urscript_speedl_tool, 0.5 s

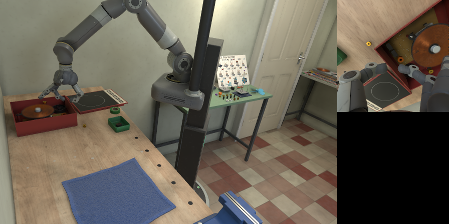R -461 608 1190, -2 100 1, -100 -2 8, 25, tips 0 -25 158, 30 125 157, 0 23 160, -30 124 157. Base. Camera 1615, 5 46 89, 99 -12 0

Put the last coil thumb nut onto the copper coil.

speedl(in_tool([0.036, -0.088, -0.002, -0.03, 0.04, -1.97]), a=5)
rq_move(213)
set_thumb([0.000, 0.000, 0.000])
set_index([0.000, 0.000, 0.000])
set_middle([0.000, 0.000, 0.000])
set_ring([0.000, 0.000, 0.000])
set_base([0.000, 0.000, 0.000])
